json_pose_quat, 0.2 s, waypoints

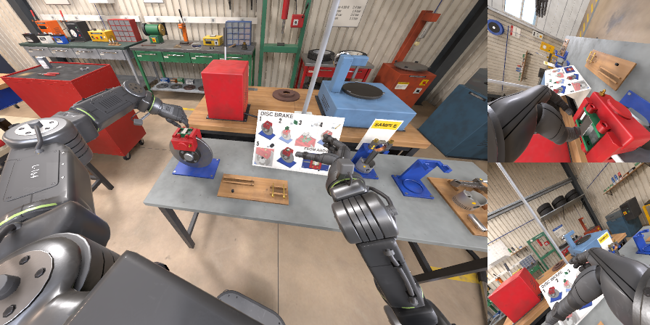R 489 -10 1192, 57 79 -23, 82 -56 9, 81, tips 13 -10 103, 18 89 104, 3 90 105, -11 90 102, -24 88 86. L 580 502 1068, 44 5 -90, -26 96 -7, 14, tips 12 -21 104, 13 -58 106, 6 -37 60, -8 -34 53, -18 -34 47. Base. Camera 128 33 1461, 64 27 -72, 38 -92 0
{"right": {"position": [0.489, -0.010, 1.192], "rotation": [0.257, -0.680, -0.389, -0.565], "gripper": 0.081, "thumb": [0.013, -0.010, 0.103], "index": [0.018, 0.089, 0.104], "middle": [0.003, 0.090, 0.105], "ring": [-0.011, 0.090, 0.102], "little": [-0.024, 0.088, 0.086]}, "left": {"position": [0.580, 0.502, 1.068], "rotation": [0.229, -0.137, 0.964, -0.005], "gripper": 0.014, "thumb": [0.012, -0.021, 0.104], "index": [0.013, -0.058, 0.106], "middle": [0.006, -0.037, 0.060], "ring": [-0.008, -0.034, 0.053], "little": [-0.018, -0.034, 0.047]}, "base": [0.000, 0.000, 0.000]}

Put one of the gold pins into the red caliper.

{"left": {"position": [0.574, 0.496, 1.080], "rotation": [0.228, -0.137, 0.964, -0.007], "thumb": [0.011, -0.021, 0.104], "middle": [0.006, -0.037, 0.061], "ring": [-0.008, -0.034, 0.054], "little": [-0.018, -0.034, 0.048]}, "base": [0.000, 0.000, 0.001]}
